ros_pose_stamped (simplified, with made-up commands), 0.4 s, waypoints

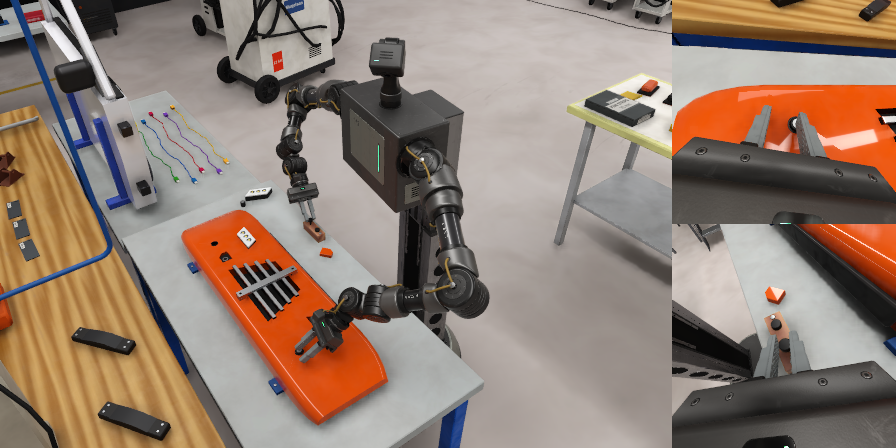R 259 -213 52, 11 80 -59, 99 -13 0, 16. L 544 370 90, 77 -9 -63, -13 -99 -2, 36. Base. Camera 850 1315 1344, -32 -71 -63, -89 45 -4
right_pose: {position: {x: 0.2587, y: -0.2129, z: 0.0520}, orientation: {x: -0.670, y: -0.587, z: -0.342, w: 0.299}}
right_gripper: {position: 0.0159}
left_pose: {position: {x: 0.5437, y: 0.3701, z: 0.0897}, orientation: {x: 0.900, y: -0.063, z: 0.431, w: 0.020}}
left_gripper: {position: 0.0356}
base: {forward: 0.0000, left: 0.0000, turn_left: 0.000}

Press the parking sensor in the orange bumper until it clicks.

right_pose: {position: {x: 0.2748, y: -0.2009, z: 0.1031}, orientation: {x: -0.676, y: -0.579, z: -0.347, w: 0.295}}
right_gripper: {position: 0.0000}
left_pose: {position: {x: 0.5416, y: 0.3739, z: 0.0641}, orientation: {x: 0.901, y: -0.064, z: 0.429, w: 0.019}}
